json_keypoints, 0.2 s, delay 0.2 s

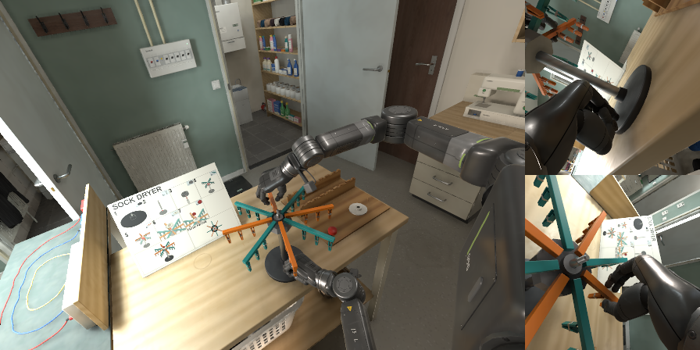R 563 -127 235, 26 -19 -95, 72 69 6, 19, tips 14 30 124, 23 63 125, 6 63 125, -10 42 57, -22 42 52. L 459 -30 20, 63 22 -74, -75 41 -52, 0, tips 21 -44 80, 17 -51 125, 6 -43 75, -10 -40 66, -22 -38 60. Base. Camera 168 351 758, 55 -62 -56, -81 -57 -15
{"right": {"points": [531.9, -104.4, 348.4, 549.1, -139.9, 233.4, 576.9, -113.3, 235.8], "thumb": [14.5, 29.5, 124.4], "index": [23.4, 62.9, 125.4], "middle": [6.4, 63.2, 125.0], "ring": [-9.8, 42.0, 57.3], "little": [-22.2, 41.5, 51.7]}, "left": {"points": [383.2, -56.5, 109.2, 451.7, -25.4, 15.2, 466.7, -33.7, 25.5], "thumb": [21.5, -44.4, 80.3], "index": [16.7, -50.7, 125.3], "middle": [5.8, -43.3, 74.8], "ring": [-9.9, -40.0, 66.2], "little": [-22.3, -38.4, 59.6]}, "base": [0.0, 0.0, 0.000]}

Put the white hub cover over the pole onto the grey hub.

{"right": {"points": [530.3, -108.7, 379.0, 543.5, -146.5, 263.6, 577.1, -115.9, 266.4], "thumb": [14.6, 26.5, 124.2], "index": [23.3, 66.6, 125.2], "middle": [6.4, 67.5, 125.1], "ring": [-9.7, 40.0, 65.2], "little": [-21.6, 39.8, 56.7]}, "left": {"points": [384.1, -55.2, 101.4, 450.9, -23.5, 6.4, 466.1, -31.8, 16.5], "thumb": [21.4, -44.5, 80.4], "index": [17.7, -47.5, 123.2], "middle": [5.7, -43.3, 75.6], "ring": [-10.1, -40.2, 65.9], "little": [-22.3, -38.4, 59.5]}, "base": [0.0, -0.1, 0.000]}
